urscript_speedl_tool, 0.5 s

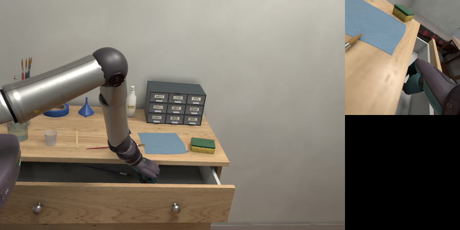R 4 781 1093, -3 99 17, 99 0 14, 0, tips 15 37 124, 16 55 126, 7 45 65, -10 42 57, -22 42 52. Camera 1513, 5 41 91, 99 -13 0

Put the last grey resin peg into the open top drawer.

speedl(in_tool([0.001, 0.000, 0.053, 0.00, 0.00, 0.00]), a=5)
rq_move(255)
set_thumb([0.000, 0.000, 0.000])
set_index([0.000, 0.000, 0.000])
set_middle([0.000, 0.000, 0.000])
set_ring([0.000, 0.000, 0.000])
set_little([0.000, 0.000, 0.000])
